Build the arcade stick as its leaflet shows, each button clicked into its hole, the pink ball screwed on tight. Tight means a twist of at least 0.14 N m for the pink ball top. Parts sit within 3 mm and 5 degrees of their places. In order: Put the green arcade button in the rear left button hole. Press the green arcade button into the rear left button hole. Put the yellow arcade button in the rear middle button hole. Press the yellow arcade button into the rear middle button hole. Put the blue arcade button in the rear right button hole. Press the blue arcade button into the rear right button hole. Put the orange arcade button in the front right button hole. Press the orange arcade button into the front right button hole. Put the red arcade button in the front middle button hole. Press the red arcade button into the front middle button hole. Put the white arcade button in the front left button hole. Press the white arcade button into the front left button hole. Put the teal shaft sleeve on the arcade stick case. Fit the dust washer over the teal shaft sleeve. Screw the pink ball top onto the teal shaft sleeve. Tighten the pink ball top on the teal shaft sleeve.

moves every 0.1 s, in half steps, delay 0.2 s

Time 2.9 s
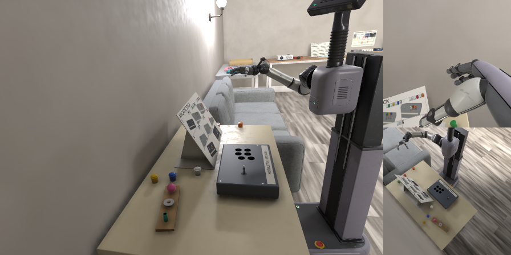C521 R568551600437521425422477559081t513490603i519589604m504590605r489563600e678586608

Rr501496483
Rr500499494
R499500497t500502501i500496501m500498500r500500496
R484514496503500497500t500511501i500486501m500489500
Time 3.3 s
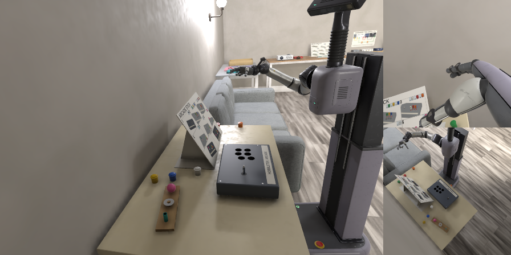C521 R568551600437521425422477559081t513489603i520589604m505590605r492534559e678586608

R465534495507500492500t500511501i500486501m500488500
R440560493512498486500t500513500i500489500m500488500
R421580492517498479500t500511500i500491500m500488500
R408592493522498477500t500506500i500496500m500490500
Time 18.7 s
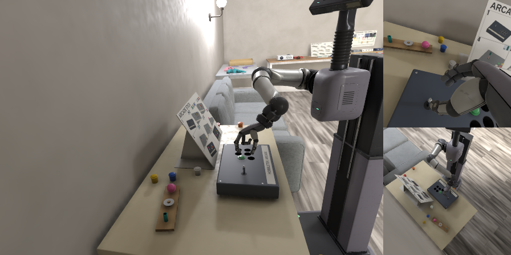C521 R540597428479586454414506551037t512514605i520564605m506564605r492533556e576544509

B522565513
B523568514
B524569514
B524570514
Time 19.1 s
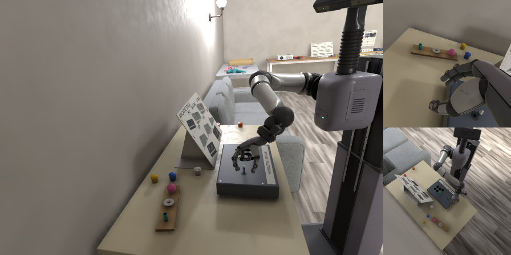C521 R533598397480586454413506548037t512514605i520564605m506564605r492533556e566544479

B524570514
B523570514
B523568514
B522565514
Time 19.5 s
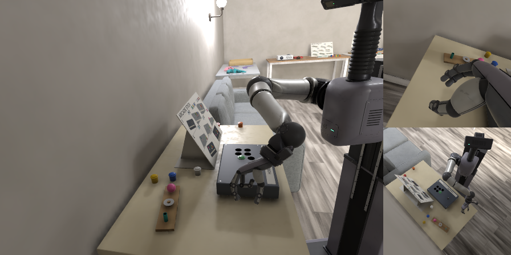C521 R526598362482587453411506545037t512514605i520564605m506564605r492533556e556544446

B521561513
B519557511
B518552510
B516546510
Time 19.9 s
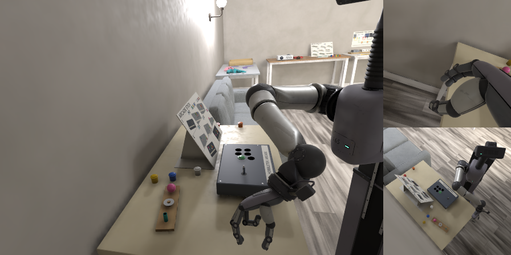C521 R522598331484587453409506541037t512514605i520564605m506564605r492533556e549544416

B514540508
B511533507
B509526505
B507518504
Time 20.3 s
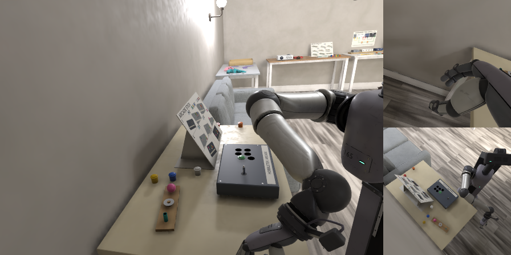C521 R519598310485587452408506539037t512514605i520564605m506564605r492533556e544544396

B504511502
hold
hold
hold
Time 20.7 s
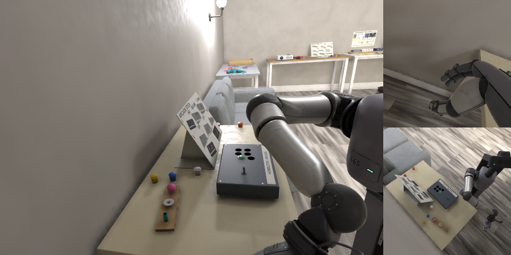C521 R519598304486587452408506538037t512514605i520564605m506564605r492533556e543544390

hold
hold
hold
hold
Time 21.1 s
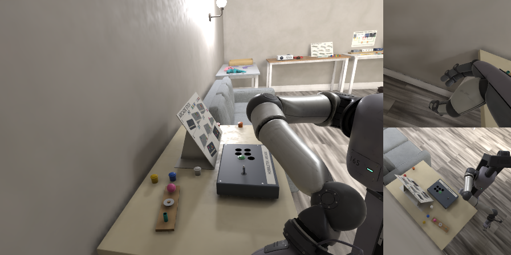C521 R519598304486587452408506538037t512514605i520564605m506564605r492533556e543544390

hold
E488500
E464501
E432501
E399502
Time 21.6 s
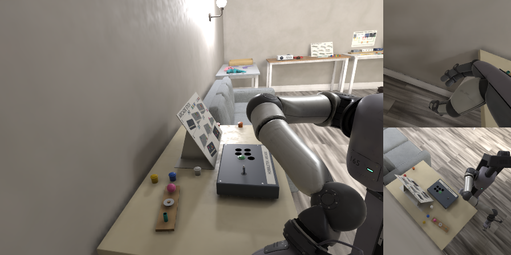C521 R519598304486587452408506538037t512514605i520564605m506564605r492533556e543544390

E372502
E354503
E347503
E353503
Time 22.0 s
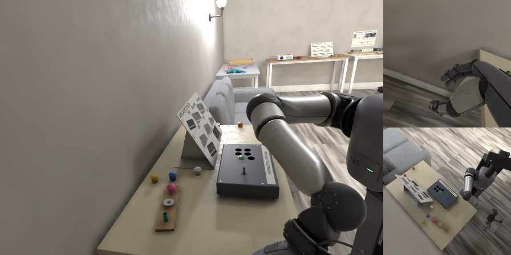C521 R519598304486587452408506538037t512514605i520564605m506564605r492533556e543544390

E371503
E399502
E434501
hold
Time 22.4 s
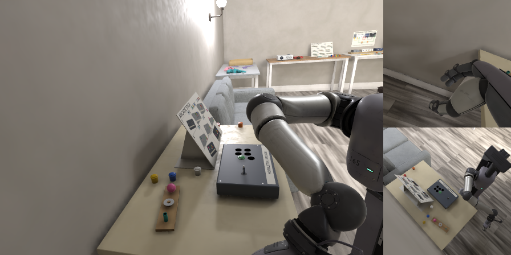C521 R519598304486587452408506538037t512514605i520564605m506564605r492533556e543544390

hold
hold
hold
hold
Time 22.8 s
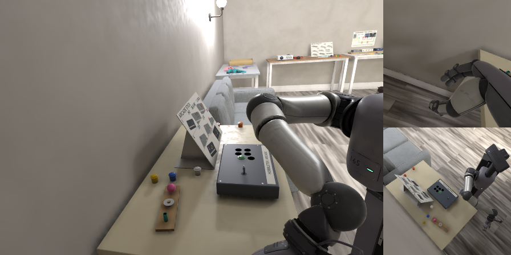C521 R519598304486587452408506538037t512514605i520564605m506564605r492533556e543544390

hold
R490502527500502500500t500499500i500502500m500501500
R479504556500506500500t500497500i500504500m500503500
R463508590501510502500
R454512615501512502500
R447514630500514503500
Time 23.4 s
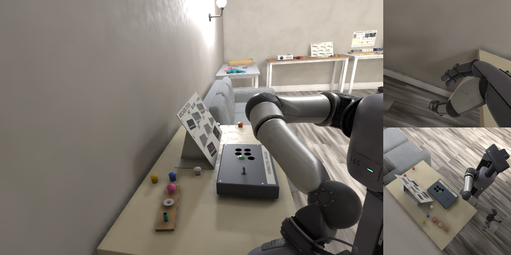C521 R517598309485587452408506540041t512513605i520566605m506566605r492533556e542543396

R445514636500516503500t500499500e488502614
R446514638501518502500
R445514639501518502500
R446516638501520502500
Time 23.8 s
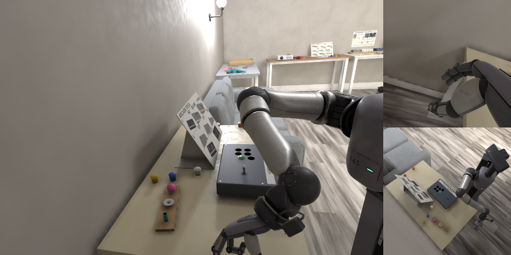C521 R509600328480586453411505546043t512512605i520567605m506567605r492533556e539543413

R443514638501520502500
R445514636501520502500e521508604
R443514638501520502500
R446516638501522502500
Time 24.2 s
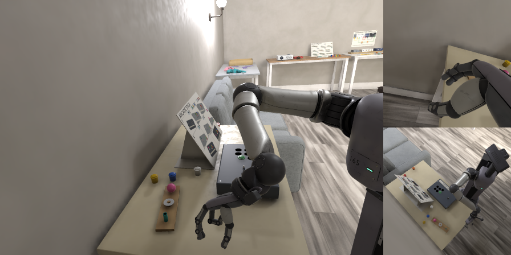C521 R500603350475586456417504555044t512511605i520567605m506567605r492533556e541543430

R445514636500522503500
R445514636500522503500
R445514636500522503500e539514578
R446516638501522502500e540518573
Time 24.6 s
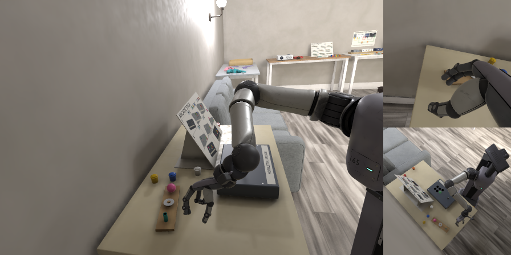C521 R491605372469586459423503564044t512511605i520567605m506567605r492533556e546545444

R446514638501522502500e539520566
R445514636501520502500
R445514636502520503500
R445514636501520504500
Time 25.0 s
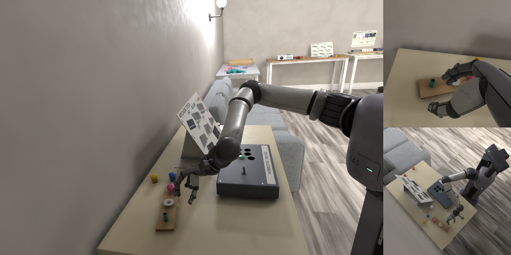C521 R482607393464586463431503572044t512511605i520567605m506567605r492533556e552547455

R443514638501520504500
R443514638500520503500
R443514638501520502500
R445514636501518502500
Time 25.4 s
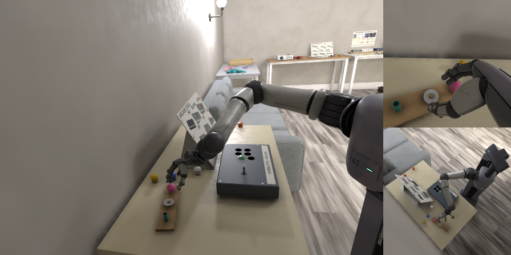C521 R473610414459585467439501579044t512511605i520567605m506567605r492533556e557549461

R445514636501518502500e508518511
R447516632501516502500e505520506
R448518624500514503500
R457528595501512502500
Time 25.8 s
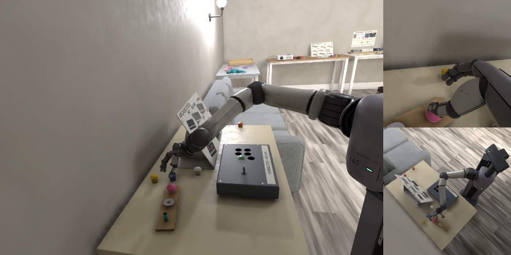C521 R464612436456585471447501585044t512511605i520567605m506567605r492533556e559551463

R466534561
R478530531501506502500
R490518513
hold
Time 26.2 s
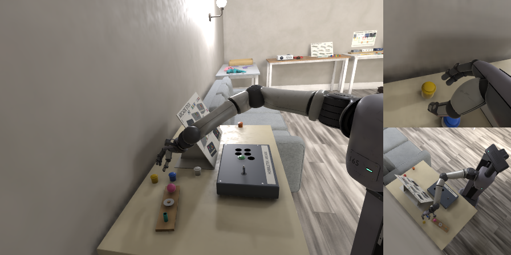C521 R457617451454585474452501588044t512511605i520567605m506567605r492533556e557554461

hold
hold
hold
hold
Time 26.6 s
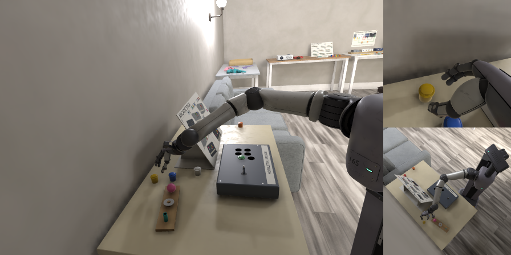C521 R456619452453584475453500588044t512511605i520567605m506567605r492533556e556555460

hold
hold
R502496496
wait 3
R490512500
R479528498
R469544496
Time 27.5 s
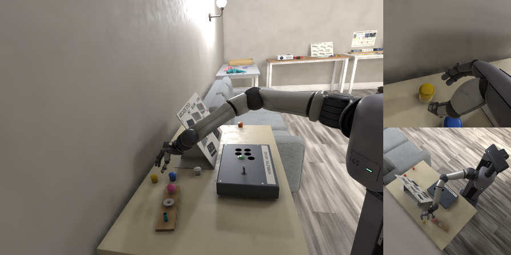C521 R456619452453584475453500588044t512511605i520567605m506567605r492533556e556555460

R466550491t500504500i500496500m500496500
R470548487501500502500t500505500i500495500m500495500
R476538488t500505500i500495500m500495500
R487524490t500505500i500495500m500495500
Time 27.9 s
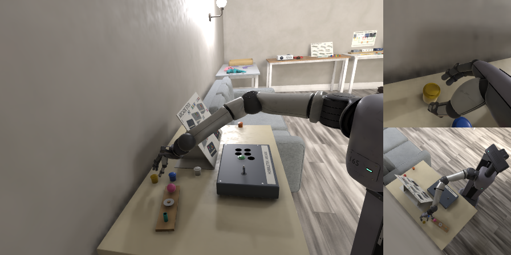C521 R451625451453585475453501588040t512513605i520566605m506565605r492533556e551559453

Rt500504500i500495500m500495500
Rt500504500i500494500m500495500
Rt500505500i500494500m500495500
Rt500500499i500499500m500495500
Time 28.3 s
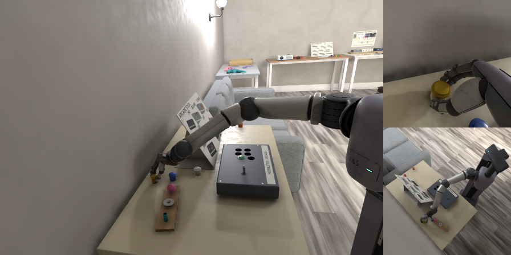C521 R449629450452584475453500588028t512518605i520559605m506559605r492533556e549562450

Rt500503499i499498499m500499499
Rt501509498i499496498m500497498r500500499
Rt501515497i499493498m499495498r500500497
R502494499t501516497i499493499m499494498
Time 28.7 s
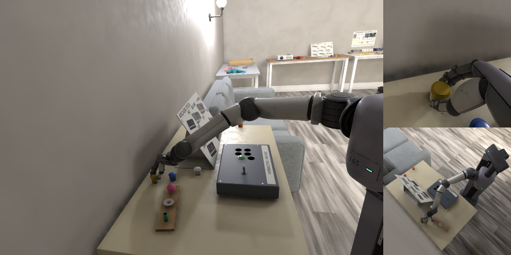C521 R449630450452584475453500588026t512518604i520557605m506556605r492533556e549562450

R502476499500502500500
R507454500500504500500m500493498r500500498
R530434497500512500500i499492498r500500498
R560424497500520497500r500500498
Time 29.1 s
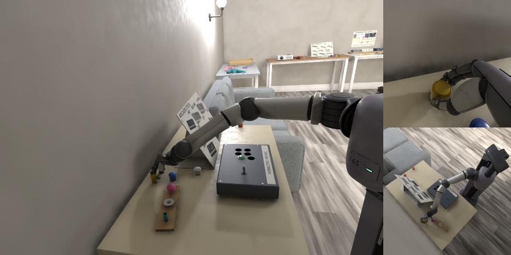C521 R449628450452584475454500589023t512521604i520557606m505556605r492534553e549560451

R595430496500530497500e553452568
R619444495500536497500r500500498e565468573
R635460493500540497500e566476568
R642470493500542497500e562488559
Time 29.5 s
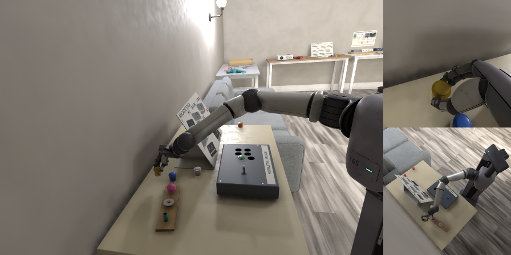C521 R458618450451585480464500593023t512520605i520556605m505556605r492534551e556553460

R645478496499544496500r500501498
R646484501499546496500
R644486509501548494500
R643486517501548494500
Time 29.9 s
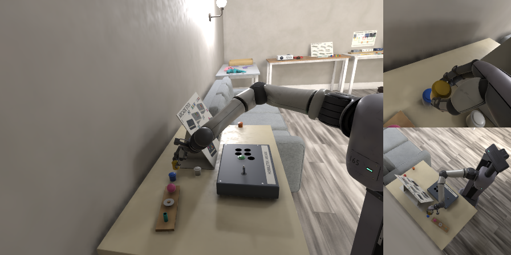C521 R479614450449586491485501599023t512520605i520556605m505556605r492534548e566551469

R642486526501548494500i500493498r500501499
R640488533501548494500
R638488541501548494500
R635488546501548494500
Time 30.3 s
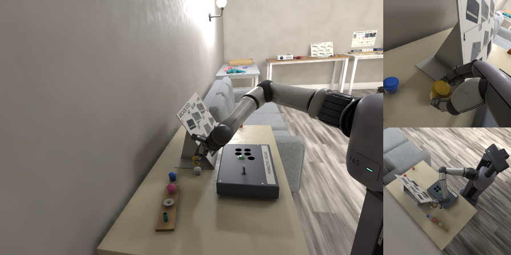C521 R501611453450587504510501599023t512520605i520556605m505556605r492535547e575553475

R634488552501546494500
R631488554501544494500
R625492553501540494500
R616498551500534497500
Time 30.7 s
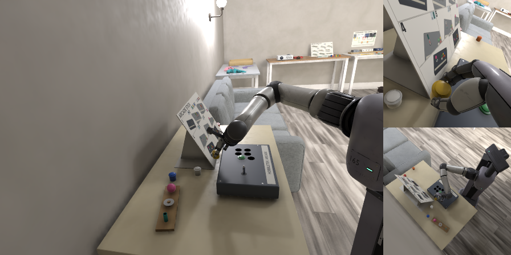C521 R521610460455588516534501594023t512520605i520556605m505556605r492535547e589557481

R590514540500526497500
R560526527500520497500
R534526515
hold
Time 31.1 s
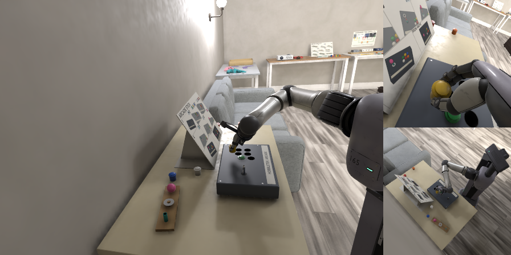C521 R538610468459588523550500587023t512520605i520556605m505556605r492535547e603563483

R506506501
hold
hold
hold
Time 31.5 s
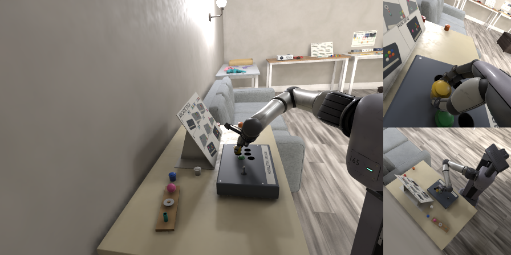C521 R541613470461589525553500585023t512520605i520556605m505556605r492535547e604563483

hold
hold
R499500498
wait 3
R503502500498500504500
R505504504495500506500
R506508505495500506500
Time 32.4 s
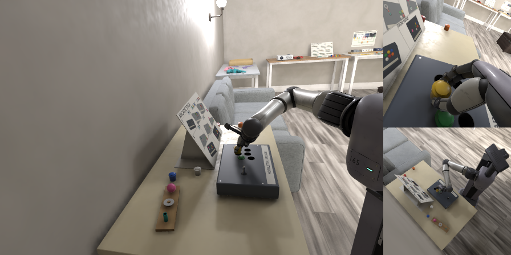C521 R541613470461589525553500585023t512520605i520556605m505556605r492535547e604563483

R506508505
R505510504
R505510504
R504510502
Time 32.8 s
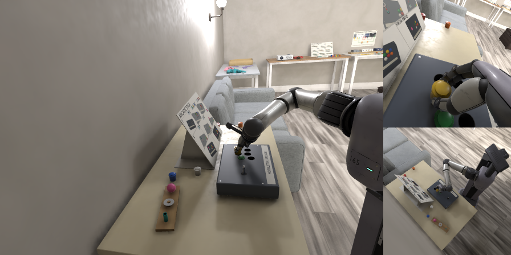C521 R542614471458588522553503585023t512520605i520556605m505556605r492535547e607565483

R501508502
R499508498
R499508498
hold
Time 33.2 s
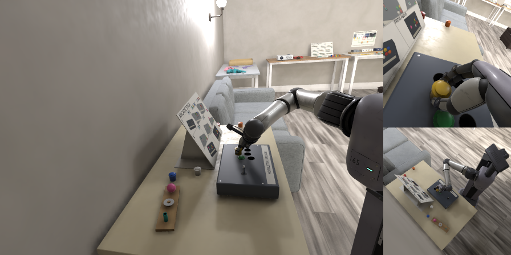C521 R543616471458588522553504585023t512520605i520556605m505556605r492535547e608565483

R500502497
hold
hold
Rt500511497i499495499m500495498r500501500
